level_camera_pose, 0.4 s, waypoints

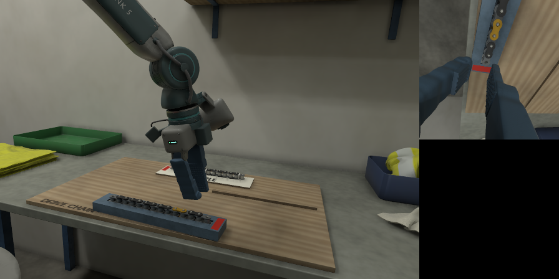R -11 230 559, 23 97 8, 37 -17 92, 26. Base. Camera 345, 1 22 98, 100 -5 0
R497558390523597508537483592026 B500500500

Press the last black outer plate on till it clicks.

R497539390502600500540499591089
